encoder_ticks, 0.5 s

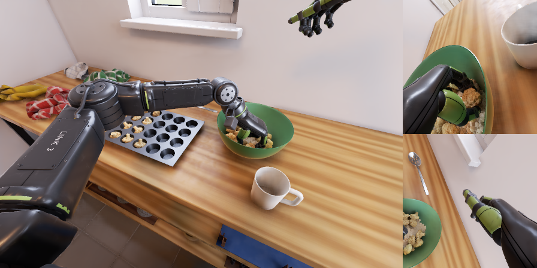R joints 121 18 -88 40 103 -83 -3, 622 -137 334, 0 -1 -100, 87 49 -1, 0, tips 64 96 80, 23 81 105, 5 84 111, -13 78 105, -32 69 91. L joints 95 22 -94 83 108 -53 -23, 506 -35 35, 0 1 -100, -18 98 0, 23, tips 15 -25 124, 24 -64 125, 6 -63 125, -10 -40 64, -21 -39 57. Torso joints 282. Base. Head 15 42. Camera 104 21 437, 72 19 -67, 26 -97 0
3430,2247,1049,2507,3224,1099,2018,0,64,96,80,23,81,105,5,84,111,-13,78,105,-32,69,91,3124,2293,973,2997,3272,1445,1790,23,15,-25,124,24,-64,125,6,-63,125,-10,-40,64,-21,-39,57,282,0,0,2048,2218,2526

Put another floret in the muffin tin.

3430,2247,1049,2507,3224,1099,2017,0,64,95,79,23,81,105,5,84,111,-13,79,105,-32,69,91,3155,2290,1003,2986,3293,1400,1795,8,16,-34,122,23,-59,124,6,-60,123,-10,-40,60,-21,-40,53,282,0,0,2048,2217,2526
